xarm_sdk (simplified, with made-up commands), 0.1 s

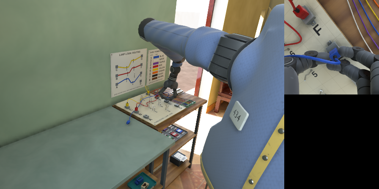R 55 -1096 44, 12 -13 -98, -99 2 -13, 2, tips 0 -14 158, 15 21 161, -15 0 157. Base. Camera 399 287 684, -10 -91 -40, -100 9 5
arm.set_servo_cartesian([55.2, -1095.9, 43.8, -172.7, -7.3, -91.9])
arm.set_gripper_position(13)
arm.move_thumb(0.0, -14.0, 158.2)
arm.move_index(15.2, 21.3, 161.2)
arm.move_middle(-15.2, 0.2, 157.3)
base.move(0.0, 0.0, 0.0)

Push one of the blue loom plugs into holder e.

arm.set_servo_cartesian([55.7, -1097.4, 41.1, -175.9, -4.4, -91.6])
arm.set_gripper_position(0)
arm.move_thumb(0.0, -5.7, 153.4)
arm.move_index(15.2, 11.6, 157.2)
arm.move_middle(-15.2, -0.5, 156.9)
base.move(0.1, 0.0, 0.0)
